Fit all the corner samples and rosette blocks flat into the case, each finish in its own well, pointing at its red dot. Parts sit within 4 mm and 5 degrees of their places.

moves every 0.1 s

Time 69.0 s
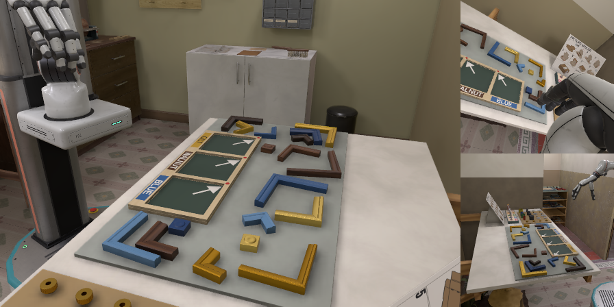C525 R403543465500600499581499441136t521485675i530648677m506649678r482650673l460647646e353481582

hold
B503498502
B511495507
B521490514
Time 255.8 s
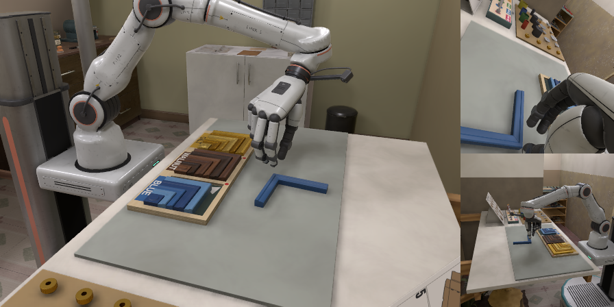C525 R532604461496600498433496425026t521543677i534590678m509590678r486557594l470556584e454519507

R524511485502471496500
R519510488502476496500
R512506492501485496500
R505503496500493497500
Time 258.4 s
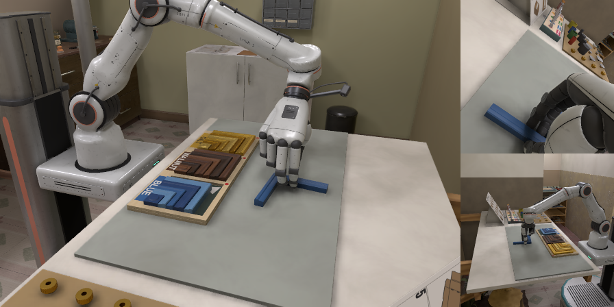C525 R541616457501600501460501408017t521547676i533585677m509585677r486557590l470556581e452518507

Rt503525492r500500496l501501496
Ri498489497m500489496r500501496
Rt503525491r500501496l500501497
Rr500501496l500501497
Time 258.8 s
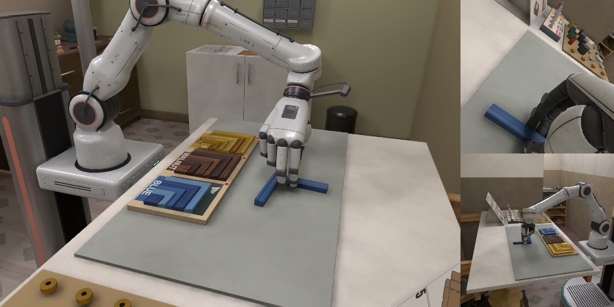C525 R541616457501600501460501408016t521547676i533585678m509585677r486558585l470557577e452518507

R499498499t503524492m499490496r500501496l500501497
R499494500
R499487500t502522493i499490497m499491496r499501497l500501498
R499479500r499502498
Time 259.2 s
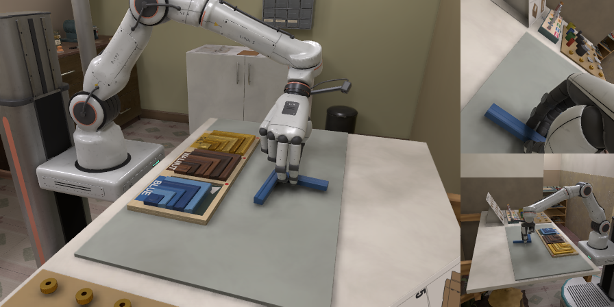C525 R541613457501600500459501409016t521548676i533585678m509585678r486559581l469558574e452518507

R499475500t502521493
R498474499500501500500i499491496r500502499
R494478497500506500500t502520494
R488484495500512500500
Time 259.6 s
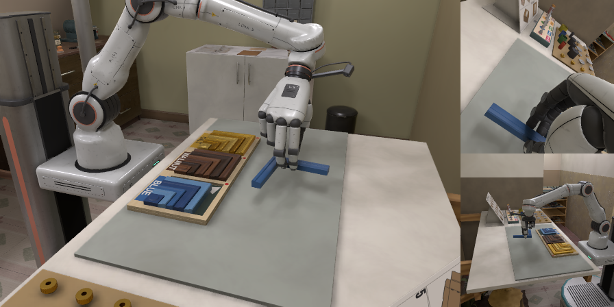C525 R540603456501600500456501410016t521548676i534585677m509585678r486561580l469559573e449516507

R479491491500520500500t502521493i498490497
R472496488500527501500t502523492i498489497m499490495
R468499486500532501500m499489495
R466500485500534501500
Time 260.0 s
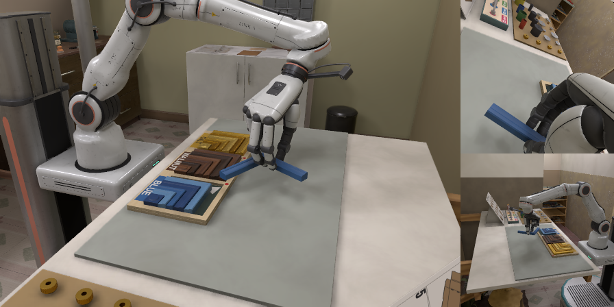C525 R529600451501600500426501433016t521548676i533585678m508585677r486561580l469559573e451517503

R464500484500534501500
R464500484501535501500
R464501484501535501500
R465501485500535501500
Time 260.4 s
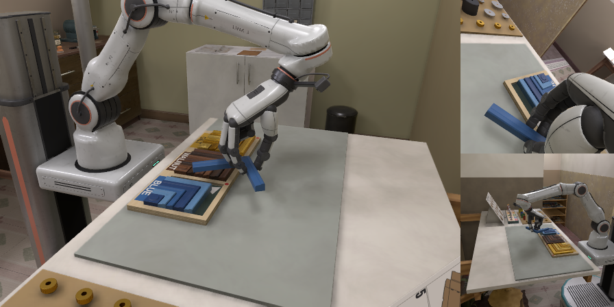C525 R512601444502600500401502486016t521548676i533585678m508585677r486561580l469559573e450519496

R466501485500534501500
R469502487501530501500
R476507490501522501500
R483511493501515501500
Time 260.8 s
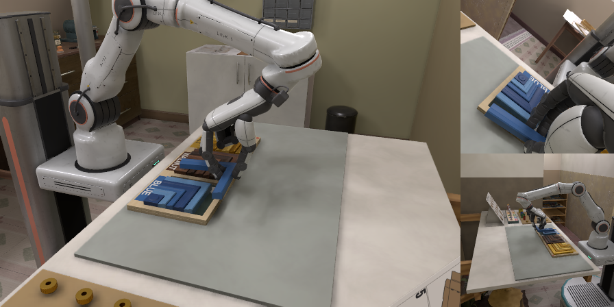C525 R501602439501600500403501524016t521548676i533585678m508585677r486561580l469559573e447519489

R491512497500508501500
R496511499
R499507501500500500500t501522493m500490496
R499503501
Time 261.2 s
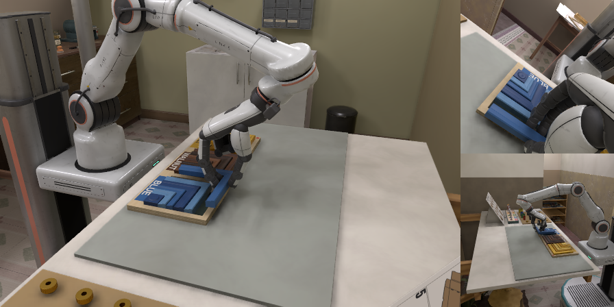C525 R499607438501600500405501531016t520548676i533585678m509585678r486561580l469559573e447520487

hold
hold
R499501501
R499502501500501500500t502521494i498490497
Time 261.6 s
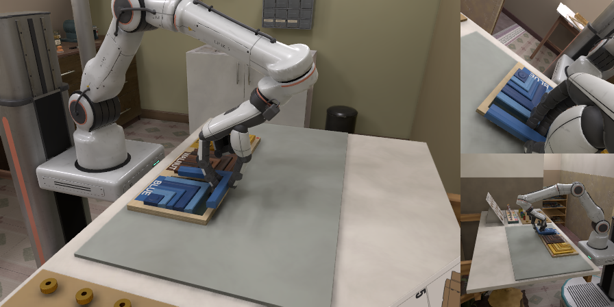C525 R499608438501600500405501531016t520548676i533585678m509585678r486561580l469559573e447520487

R499503501
R498503500
R498505500500500501500t501520493m499491496
R498506499500499501500t501518494i499490497
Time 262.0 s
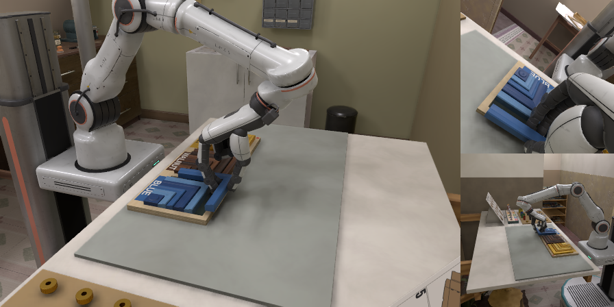C525 R499610438500600500405500531016t520548676i533585678m509586678r486561580l469559573e447520486

R499504498500498500500i499491496
R499500498500497499500t501517495i499491497
R499500498500498498500
R498501500499500497500t501514496i499493498m500493497
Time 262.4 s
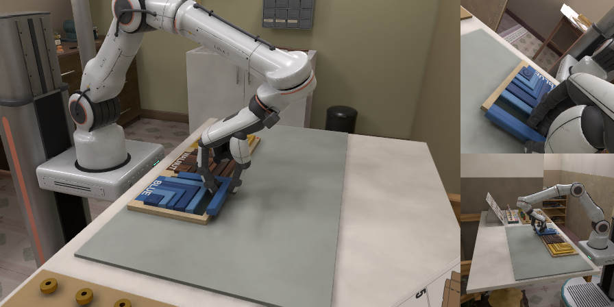C525 R499611437501600500404501528016t520548676i533585678m508585678r486561580l469559573e447520486

R498501500t500505499i500498499m500498499
R498501500t500499500i500501500m500501500
R499501500500501500500t500499500i500501500m500501500
Rt500498500i500502500m500502500
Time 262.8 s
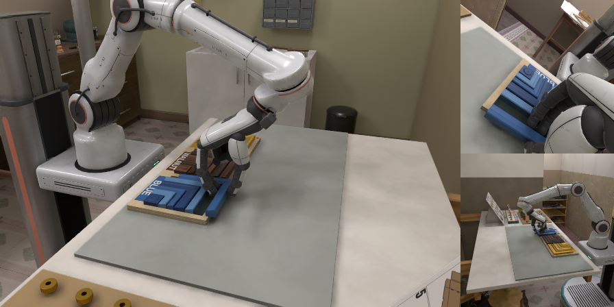C525 R498612437503600499405503530020t520546677i534587678m509587678r486561580l469559573e446519487

Rt500498500i500502500m500502500
Rt500498500i500502500m500503500
Rt500498500m500502500r500499502l500499502
R499500500t501498500r500499505
